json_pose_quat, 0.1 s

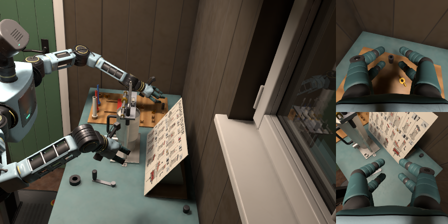R 534 -290 1080, 46 54 -71, 76 -65 0, 28, tips 19 -22 131, 19 22 131, -19 22 131, -19 -23 131. L 718 425 880, 81 22 -54, 26 -96 1, 29, tips 19 23 131, 19 -23 131, -19 -23 131, -19 23 131. Base. Camera 571 -1144 1870, 11 82 -57, 99 -4 13
{"right": {"position": [0.534, -0.290, 1.080], "rotation": [0.159, -0.838, -0.390, -0.346], "gripper": 0.028, "thumb": [0.019, -0.022, 0.131], "index": [0.019, 0.022, 0.131], "middle": [-0.019, 0.022, 0.131], "ring": [-0.019, -0.023, 0.131]}, "left": {"position": [0.718, 0.425, 0.880], "rotation": [0.062, -0.868, -0.119, -0.477], "gripper": 0.029, "thumb": [0.019, 0.023, 0.131], "index": [0.019, -0.023, 0.131], "middle": [-0.019, -0.023, 0.131], "ring": [-0.019, 0.023, 0.131]}, "base": [0.000, 0.000, 0.000]}

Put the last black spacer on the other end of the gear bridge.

{"right": {"gripper": 0.029, "middle": [-0.019, 0.023, 0.131]}, "left": {"position": [0.719, 0.426, 0.878], "rotation": [0.063, -0.867, -0.117, -0.480], "ring": [-0.019, 0.024, 0.131]}}
